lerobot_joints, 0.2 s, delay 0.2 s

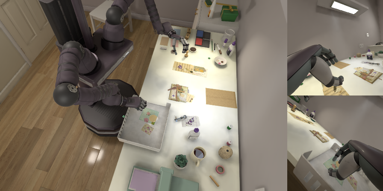R joints 46 58 28 143 -28 -51 -57, 456 -118 44, 37 25 -90, 74 51 44, 12, tips 15 21 140, 15 62 141, 7 35 80, -9 32 70, -22 32 62. L joints 99 55 45 124 -106 -42 29, 483 391 149, 53 -59 -60, -78 -6 -63, 50, tips 15 -10 139, 21 -75 141, 4 -75 141, -12 -75 136, -28 -77 121. Torso joints 535. Camera 786 -651 1131, -28 48 -83, 86 52 0
{"right_j1.pos": 46.1, "right_j2.pos": 57.6, "right_j3.pos": 27.7, "right_j4.pos": 142.7, "right_j5.pos": -27.9, "right_j6.pos": -51.2, "right_j7.pos": -56.7, "right_grip.pos": 11, "right_thumb_x.pos": 14.9, "right_thumb_y.pos": 21.3, "right_thumb_z.pos": 139.9, "right_index_x.pos": 15.2, "right_index_y.pos": 62.5, "right_index_z.pos": 140.5, "right_middle_x.pos": 6.9, "right_middle_y.pos": 34.8, "right_middle_z.pos": 79.8, "right_ring_x.pos": -8.8, "right_ring_y.pos": 32.0, "right_ring_z.pos": 70.3, "right_little_x.pos": -22.3, "right_little_y.pos": 31.9, "right_little_z.pos": 62.5, "left_j1.pos": 99.5, "left_j2.pos": 55.4, "left_j3.pos": 45.0, "left_j4.pos": 124.4, "left_j5.pos": -105.5, "left_j6.pos": -41.8, "left_j7.pos": 28.6, "left_grip.pos": 44, "left_thumb_x.pos": 15.2, "left_thumb_y.pos": -9.8, "left_thumb_z.pos": 139.3, "left_index_x.pos": 21.0, "left_index_y.pos": -74.6, "left_index_z.pos": 140.5, "left_middle_x.pos": 4.1, "left_middle_y.pos": -74.8, "left_middle_z.pos": 140.6, "left_ring_x.pos": -12.4, "left_ring_y.pos": -75.1, "left_ring_z.pos": 136.1, "left_little_x.pos": -27.7, "left_little_y.pos": -77.1, "left_little_z.pos": 121.1, "t1.pos": 535.3}

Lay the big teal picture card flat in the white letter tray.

{"right_j1.pos": 54.3, "right_j2.pos": 55.1, "right_j3.pos": 36.2, "right_j4.pos": 146.9, "right_j5.pos": -29.1, "right_j6.pos": -50.6, "right_j7.pos": -58.5, "right_grip.pos": 14, "right_thumb_x.pos": 14.9, "right_thumb_y.pos": 17.3, "right_thumb_z.pos": 139.9, "right_index_x.pos": 15.2, "right_index_y.pos": 66.5, "right_index_z.pos": 140.5, "right_middle_x.pos": 6.2, "right_middle_y.pos": 34.6, "right_middle_z.pos": 79.1, "right_ring_x.pos": -8.8, "right_ring_y.pos": 32.0, "right_ring_z.pos": 70.5, "right_little_x.pos": -22.3, "right_little_y.pos": 31.9, "right_little_z.pos": 62.6, "left_j1.pos": 99.3, "left_j2.pos": 55.8, "left_j3.pos": 44.7, "left_j4.pos": 124.1, "left_j5.pos": -105.7, "left_j6.pos": -41.8, "left_j7.pos": 28.4, "left_grip.pos": 44, "left_thumb_x.pos": 15.4, "left_thumb_y.pos": -9.9, "left_thumb_z.pos": 139.3, "left_index_x.pos": 20.9, "left_index_y.pos": -74.9, "left_index_z.pos": 140.5, "left_middle_x.pos": 4.1, "left_middle_y.pos": -74.9, "left_middle_z.pos": 140.8, "left_ring_x.pos": -12.4, "left_ring_y.pos": -75.2, "left_ring_z.pos": 136.1, "left_little_x.pos": -27.6, "left_little_y.pos": -77.3, "left_little_z.pos": 121.1, "t1.pos": 538.6}
